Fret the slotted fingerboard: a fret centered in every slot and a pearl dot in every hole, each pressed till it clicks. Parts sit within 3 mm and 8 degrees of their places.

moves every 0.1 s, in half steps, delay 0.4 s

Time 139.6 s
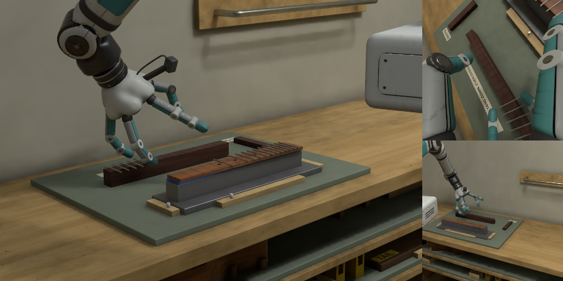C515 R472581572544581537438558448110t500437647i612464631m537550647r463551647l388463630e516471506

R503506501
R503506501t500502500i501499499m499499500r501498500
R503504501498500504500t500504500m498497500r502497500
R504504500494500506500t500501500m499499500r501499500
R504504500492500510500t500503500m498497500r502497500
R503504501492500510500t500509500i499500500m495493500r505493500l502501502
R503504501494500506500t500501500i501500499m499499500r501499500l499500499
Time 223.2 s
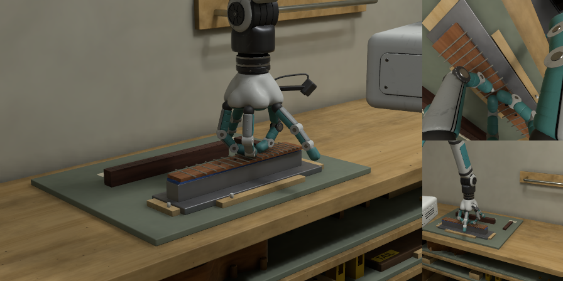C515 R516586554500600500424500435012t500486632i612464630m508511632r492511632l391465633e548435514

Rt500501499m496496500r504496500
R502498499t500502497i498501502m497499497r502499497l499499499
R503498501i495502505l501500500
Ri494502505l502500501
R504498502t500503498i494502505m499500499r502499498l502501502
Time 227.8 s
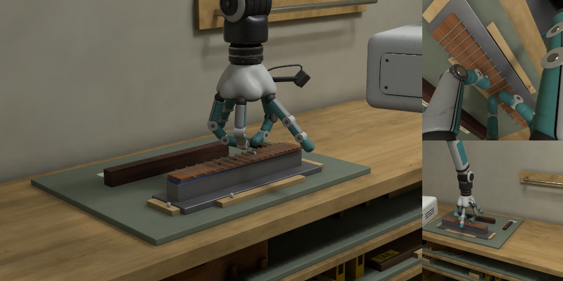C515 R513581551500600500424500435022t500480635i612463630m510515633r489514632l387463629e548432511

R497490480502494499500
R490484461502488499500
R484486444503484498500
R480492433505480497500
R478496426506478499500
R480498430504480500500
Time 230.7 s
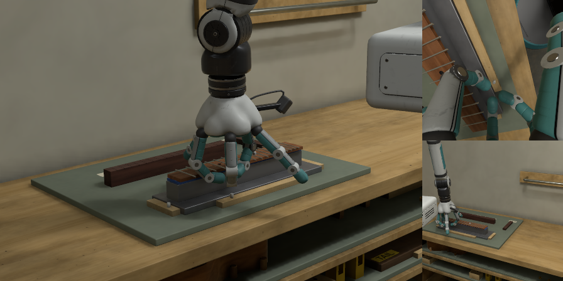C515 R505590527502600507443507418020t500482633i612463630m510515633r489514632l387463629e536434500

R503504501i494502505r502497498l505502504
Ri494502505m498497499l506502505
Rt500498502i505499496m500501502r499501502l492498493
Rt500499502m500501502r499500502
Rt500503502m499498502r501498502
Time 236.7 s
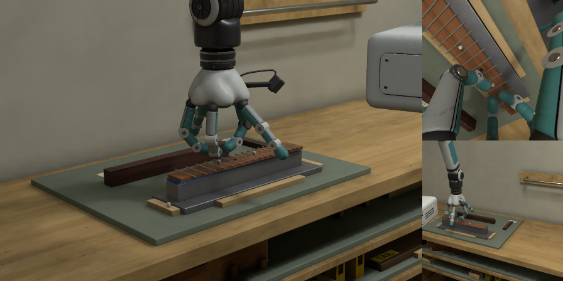C515 R501582541500600500424500435020t500482632i613463629m511515632r489515633l387463629e542433505

R486508485
R487516487
R492512491
R499508498
R503516501
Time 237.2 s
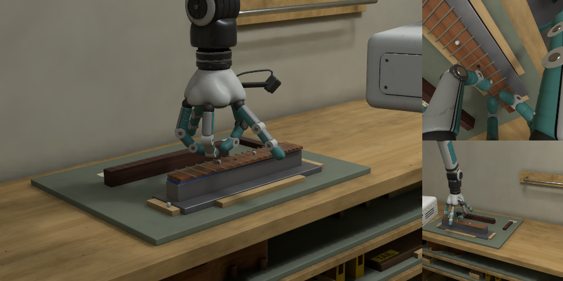C515 R499582540500600500424500435020t500482633i613463629m511515632r489515633l387463629e541433505

R503526501
R502526499
R502522499t500498504
R501504497t500498505r500500501
R501482497t500497506m500500501
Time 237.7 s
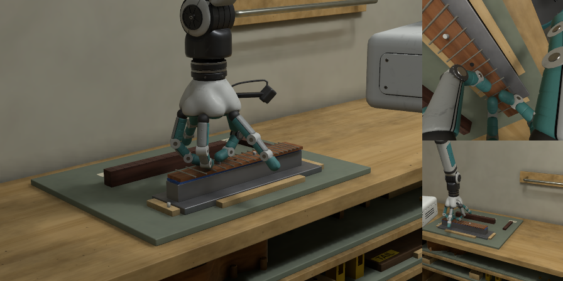C515 R497586538500600500424500435020t500483630i613463629m511515632r489515633l387463629e538436505

R502472499t500497506
R503470501
R504480500t500500499
Rt500501498
hold
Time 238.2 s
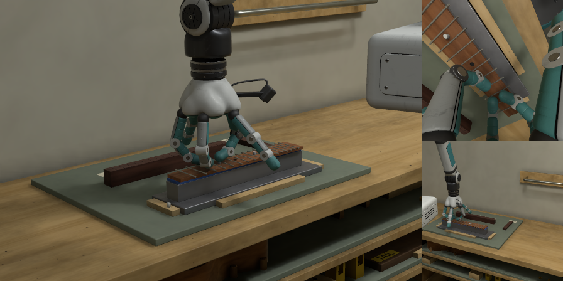C515 R497585538500600500424500435021t500482632i613463629m511515632r489515633l387463629e538435505

hold
R491490485500510500500
R477484467500520500500
R462486450500528500500
R454492444500534500500
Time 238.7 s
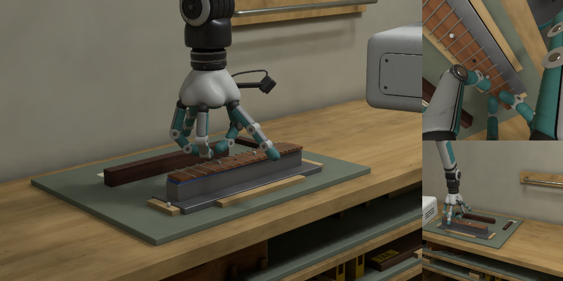C515 R497581538500600500424500435021t500482633i613463629m511515633r489515633l387463629e540433503

R449496440500536500500
R452500440500534500500
R462500450501530502500
R473506463499524503500
R486524481498512501500
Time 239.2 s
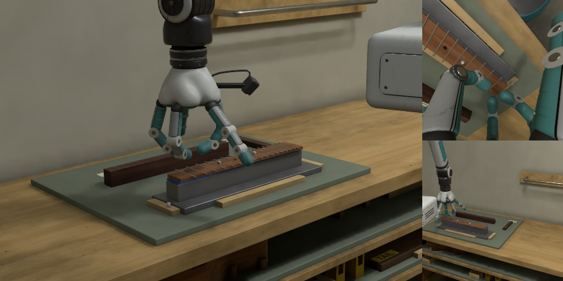C515 R488579527500600500411500454021t500482633i613463629m511515633r489515633l387463629e537432497

R497542495
R503544501
R503534501
R503518501
hold
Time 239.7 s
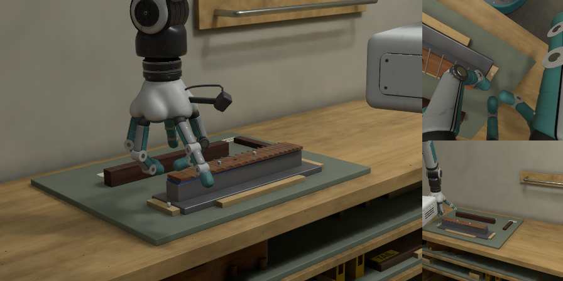C515 R479583517500600500404500474021t500482633i613463629m511515633r489515633l387463629e531434492

hold
hold
R504510502t500501500
R505522504t500503498i498500502m499498499r502498498l501500502
R504528502t500502500i499500500m499499500r501499500l499500500
R504524500t500501499r501499499l500500501
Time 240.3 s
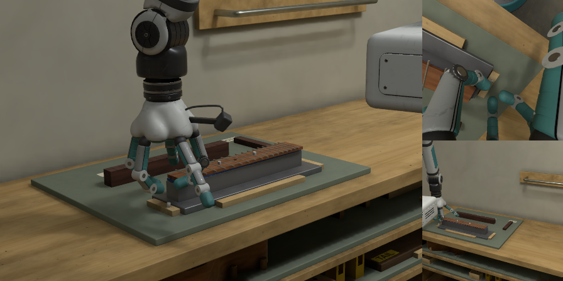C515 R479589517500600500404500473021t500482633i613463629m511515633r489515633l387463629e527439494

R504516500t500502499i498501501m499498499r501498499l502501502
R503510501t500499500i502499498m500500501r500500501l500500499
R503504501t500502499i503499497m499499499r501499499l501500500
Rt500503498i501500499m498498498r502498498l502501502
Rt500500501i504499496m499499500r501499500l497499497
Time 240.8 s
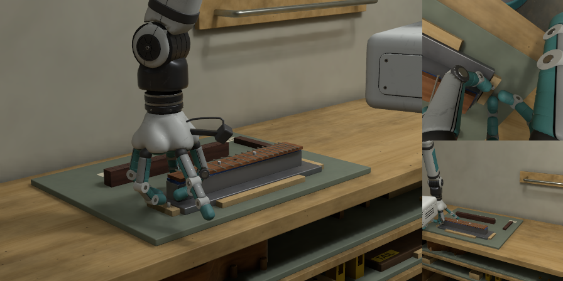C515 R479595517500600500404500473018t500484632i611464631m510514632r490514632l387463629e525443495

Rt500502502m498497501r502497501
Rt500503502
Rm498496501r502497501
Rt500505500m497496500r503496500
Rt500505500m497496500r503496500
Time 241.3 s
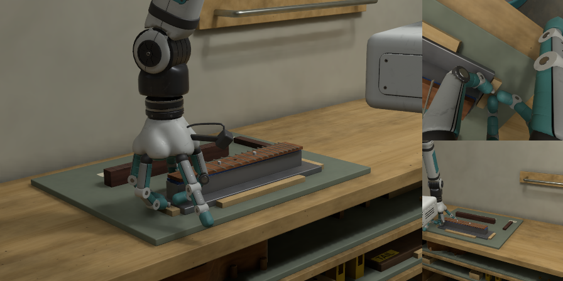C515 R480596517500600500404500473013t500486631i607465634m509512631r492512631l391465633e524444495

Rt500505500m496495500r503496500
Rm495495501r504495501
Rt500501499m498499498r502498498
Rt500503496i502500498m497498495r503497495l499499499
Rt500505495i498501502m496497493l503501503
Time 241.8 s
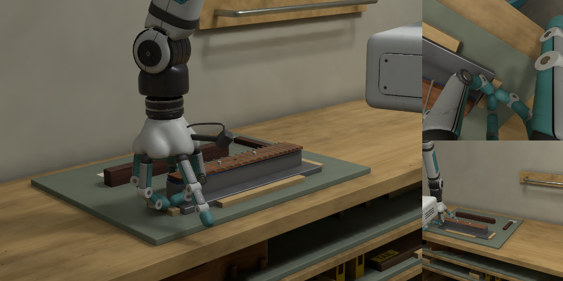C515 R480596517500600500404500473004t500491633i609464633m507508634r493508633l390465632e524444495

R503496501t500504497i496501503m496498496l505501504
R503488501i496501503r504497497l505502504
R503480501t500504498m497497498l504501503
R503472501t500504497i495502504r504496497l505502504
R507460503t500503498i494502504m498498499r503497498l505502504
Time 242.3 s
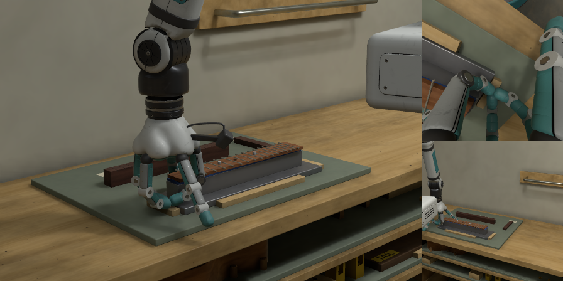C515 R480596517500600500404500473001t500493632i608465634m506506633r494507633l391464632e524444495

R509448506500498500500i496501503m497497498l504501503
R512450512500496500500i499500500r503497497l501500500
R517458516500494500500i499500500l498499499
R523468521500492500500l499500499
R526476526500488500500i497501501l502501501
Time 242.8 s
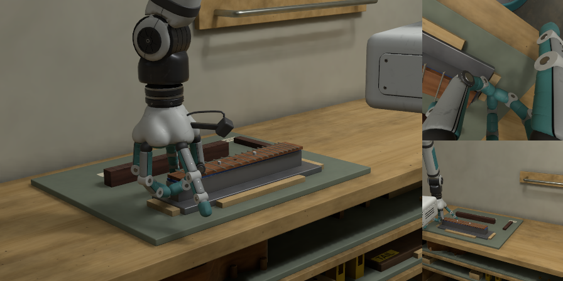C515 R480590518500600500404500473001t500493633i602467639m506506633r494507633l398467638e527440494

R529486529500488500500i497501502l502501501
R529492529500488500500l503501502
R529496529500488500500l503501502
R528498527500488500500i498501501l504501502
R529498529500488500500t500503497
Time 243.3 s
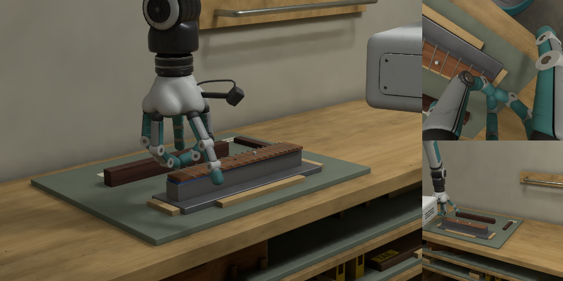C515 R484580522500600500406500467001t500493633i598468640m506506633r493507634l399467639e534433494

R529498529500488500500i498501501
R529498529500488500500t500504497m496497497l502501501
R529498529500488500500i498500501l502501501
R529498529500488500500r504497496l502501501
R529498529500488500500i498501501l502501501
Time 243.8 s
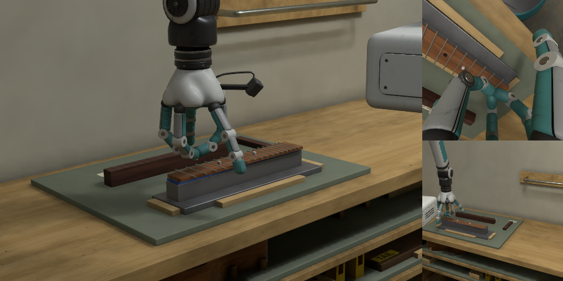C515 R492579530500600500410500456001t500493633i595469642m506506633r493507634l405469642e538431498

R529498529500488500500
R529500529500488500500l502500501
R528500527502488499500i499500501
R527500525502490499500
R525502522500490500500
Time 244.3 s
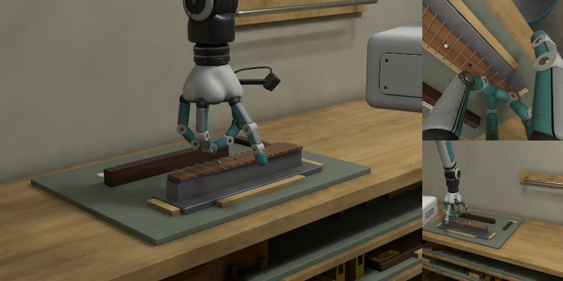C515 R498579537500600499415500447001t500493633i593469643m506506633r493507634l407470643e542431503

R520502518500492500500
R515502512501496502500
R509504506501498502500
R506510501500498500500
R503514501
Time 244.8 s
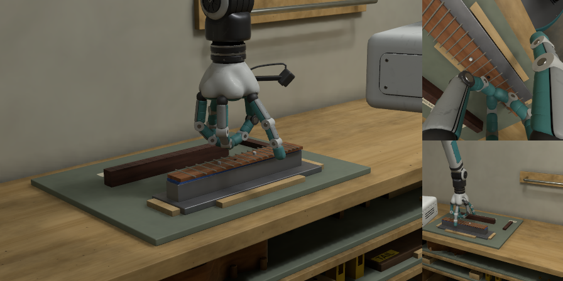C515 R506580545500600500422500437001t500493633i592470644m506506633r493507634l408470644e545431507

R502510499
hold
hold
hold
R502504499
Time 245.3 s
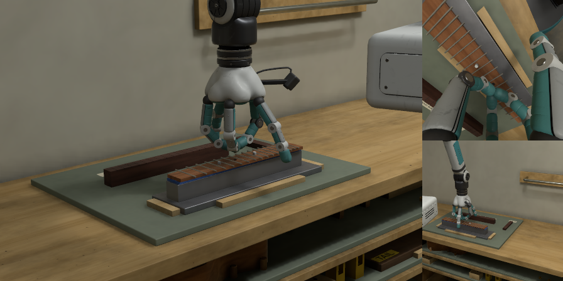C515 R508582547500600500424500435001t500493633i592470644m506506633r493507634l408470644e545433509

R502510499t500503498i501500499m497498497r504497497l499500499
R502512499i503499498l497499499
R502510499t500502499m498498498r503498498
Rt500501499i501500500m499499499r501499499l499500500
Rt500499500i498501501m500500501r500501500l503501501
Rm500501500r499501500l503501501
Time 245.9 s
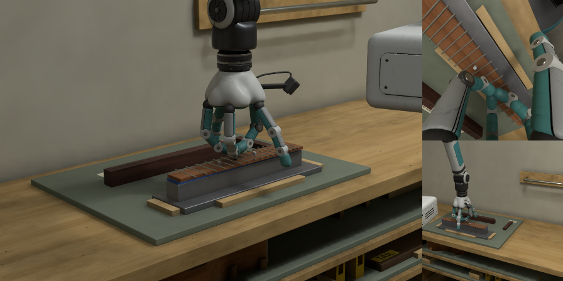C515 R508584547500600500424500435001t500493633i592470644m506506633r493507634l408470644e544434509

Rt500496500i506498496m501503500r499503500l494498496
Rt500493500i513496492m502505499r498505499l486496491
Rt500491500i513496492m504508499r497507499l484495490
Rt500493500i512496491l486496490
Ri509497492
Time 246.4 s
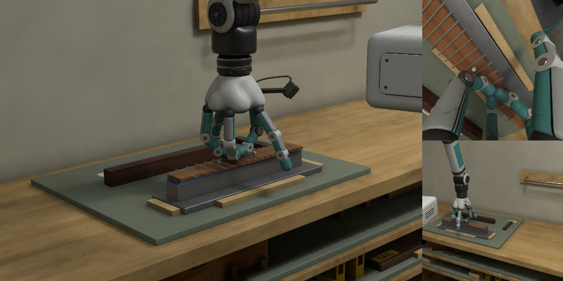C515 R508585547500600500424500435002t500492633i592470644m507506634r493507634l408470644e544435510

Rt500498500i507497494l495498496
Ri505498496l497499497
R502494499
R502488499
R502480499
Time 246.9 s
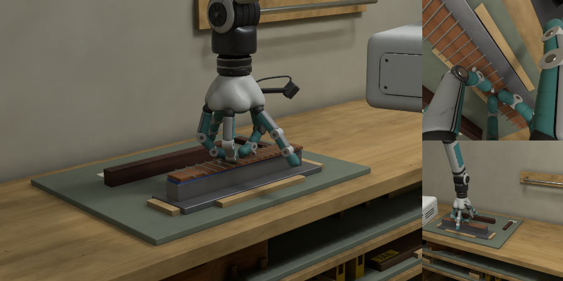C515 R508585547500600500424500435019t500483633i608465633m510514632r490514633l391465632e544435510

R503478501
R503484501
hold
hold
hold
